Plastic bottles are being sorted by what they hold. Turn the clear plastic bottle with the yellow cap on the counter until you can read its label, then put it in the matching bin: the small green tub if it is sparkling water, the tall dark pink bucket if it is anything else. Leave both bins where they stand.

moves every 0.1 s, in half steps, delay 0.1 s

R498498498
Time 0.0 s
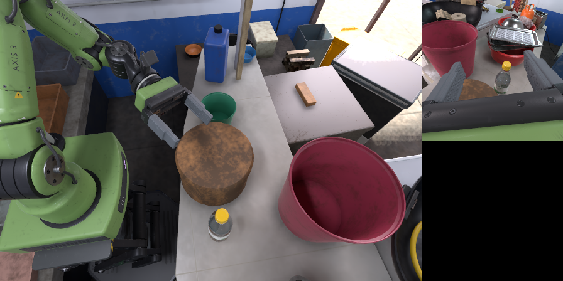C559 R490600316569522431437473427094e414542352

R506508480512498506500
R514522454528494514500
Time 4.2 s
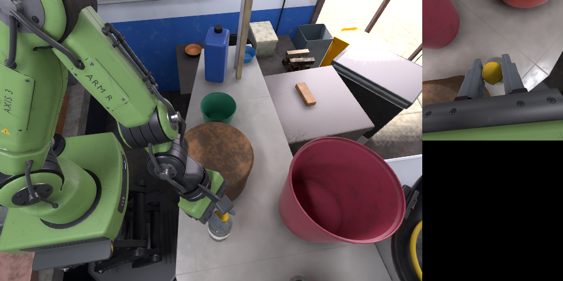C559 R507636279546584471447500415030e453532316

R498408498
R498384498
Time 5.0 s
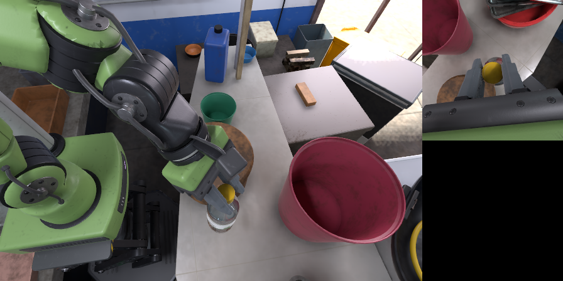C559 R507590279546584472447500415030e420517295

R500462500
hold
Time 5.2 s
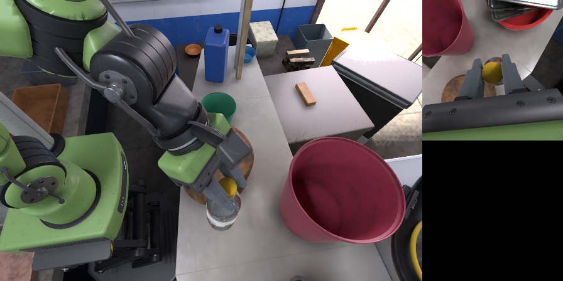C559 R507586279546584471447500415030e420517294

hold
hold
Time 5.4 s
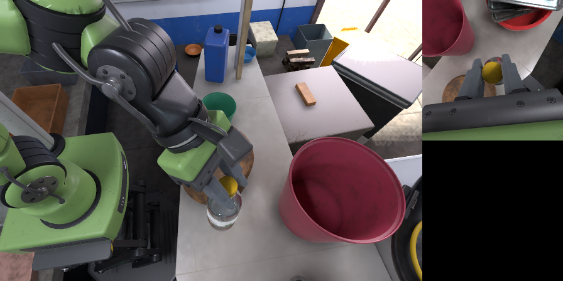C559 R507586279546584471447500415030e419517294

hold
R498494536500492498500
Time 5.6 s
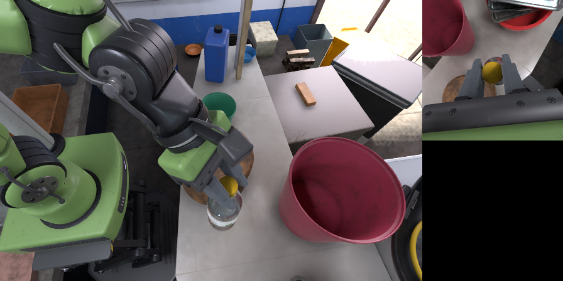C559 R508586279546584471447500415030e419517294

R498494578500486498500
R498496610500482500500
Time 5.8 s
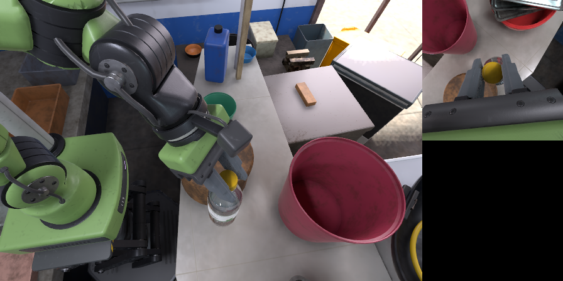C559 R508586284548583473450500413030e419517294

R498498624500480500500
R500498628500480500500
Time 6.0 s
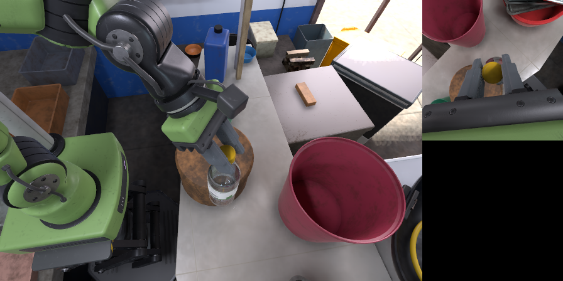C559 R508586296550583476456500410030e420517296

R498496626500480500500
R498496628500478500500
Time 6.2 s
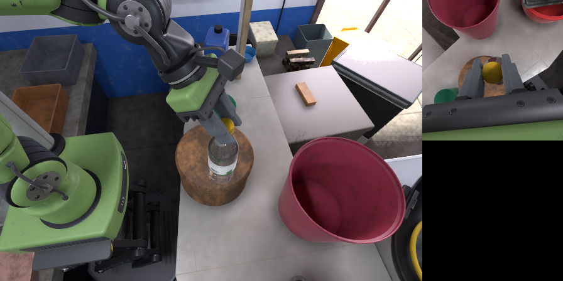C559 R508586310551583479463500407030e421518300

R498496630500478500500
R498496628500478500500
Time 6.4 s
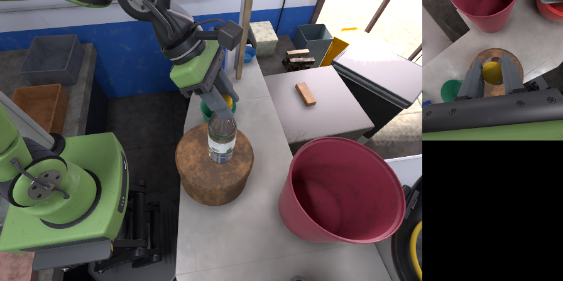C559 R508586324552583483471499404030e423518305

R498496628500478498500e510518564
R498496626500478498500e508522568
